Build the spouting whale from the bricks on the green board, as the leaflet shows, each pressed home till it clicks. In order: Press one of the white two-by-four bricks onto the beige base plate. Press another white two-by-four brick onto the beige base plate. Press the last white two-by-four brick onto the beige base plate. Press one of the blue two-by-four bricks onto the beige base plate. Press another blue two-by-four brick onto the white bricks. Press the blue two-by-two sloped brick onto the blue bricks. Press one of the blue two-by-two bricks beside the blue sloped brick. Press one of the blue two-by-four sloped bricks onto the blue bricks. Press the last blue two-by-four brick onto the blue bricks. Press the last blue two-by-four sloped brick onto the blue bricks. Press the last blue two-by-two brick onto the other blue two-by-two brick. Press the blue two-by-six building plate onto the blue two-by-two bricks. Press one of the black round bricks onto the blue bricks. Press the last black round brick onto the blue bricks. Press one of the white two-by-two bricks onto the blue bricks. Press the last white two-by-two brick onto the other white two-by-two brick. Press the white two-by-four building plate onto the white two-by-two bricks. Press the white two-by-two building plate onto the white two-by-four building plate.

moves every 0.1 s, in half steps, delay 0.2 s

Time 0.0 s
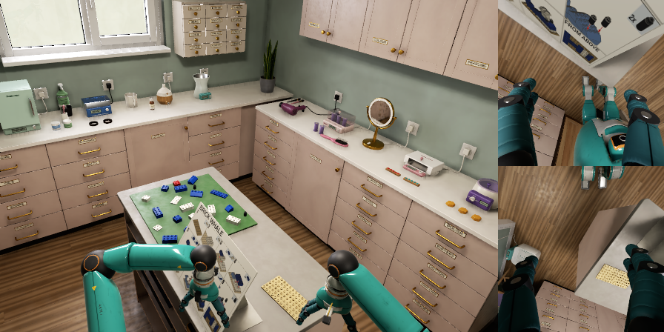C530 R563714405500600501409500540126t500425646i512574647m488574647e602678344 L477738430499600500592501461126t500575645i512426647m488426647e404693431

hold
R500494500e505508507 L500494500
R500480498e510512517 L500480498e506508511
R498464498502500500500e509504521 L500464498502500500500e508506515
R498452498e505496524 L500454500e508494511
R499444496502500498500e501488522 L500446498502500500500e509482507
R500446498e496478515 L500446498e506474501
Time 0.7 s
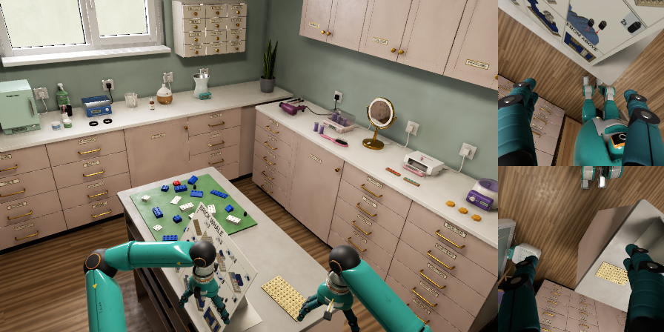C530 R563708404500600502409500540126t500425646i512574647m488574647e603679347 L477733430500600501592501461126t500575645i512426647m488426647e405694433

R500458498e495474507 L500458500e504474497
R500462498500500500500e495476505 L500462500500500500500e504474497
R500460500e494472501 L500460498e501472494
R498462500e492466497 L500462498e501472492
R500462500e491460491 L500462500e501470490
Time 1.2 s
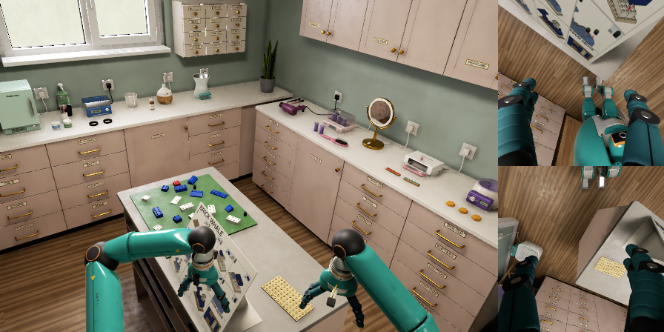C530 R563695404501600503409500541126t500425646i512574647m488574647e602674351 L476719430500600501592501461126t500575645i512426647m488426647e407687433

R500464500e489460489 L500462502e502470488
R501474504e487464490 L500472502e502476486
R503492508496500503500e489474489 L503492504498500500500e502490488
R503506508e494490497 L503504506496500501500e505506495
R503510506
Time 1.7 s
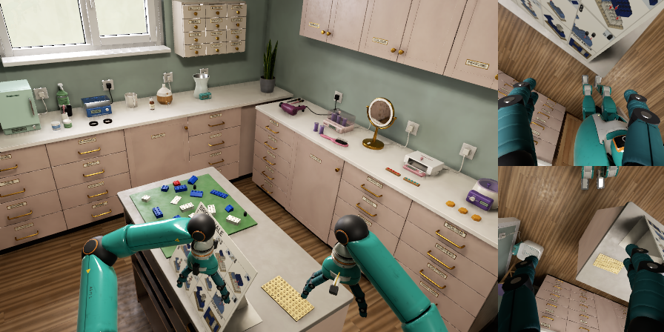C530 R563685404501600502409500540126t500425646i512574647m488574647e599664349 L476710430500600501592501461126t500575645i512426647m488426647e407679430

L500504500
hold
hold
hold
hold
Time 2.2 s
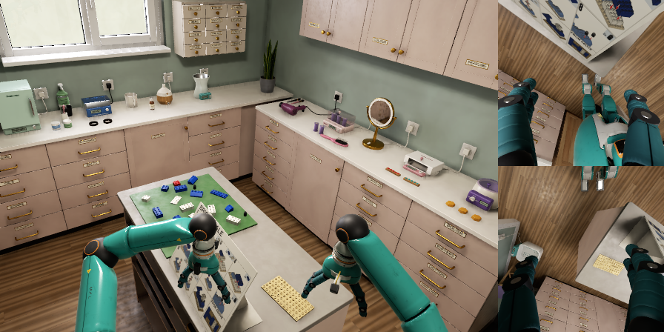C530 R564687405500600501409500540126t500425646i512574647m488574647e599663348 L477712430499600499592500460126t500575645i512426647m488426647e408680430

B500502500
B501504499
B501505499
B501505498
B501506498
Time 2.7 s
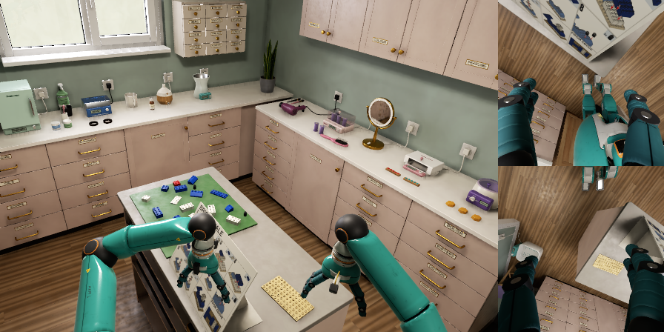C530 R563687405500600501409500541126t500425646i512574647m488574647e598663348 L476711431499600500592500460126t500575645i512426647m488426647e407680430

B501508498
B501509498
B501510497
B502511497
B502512497
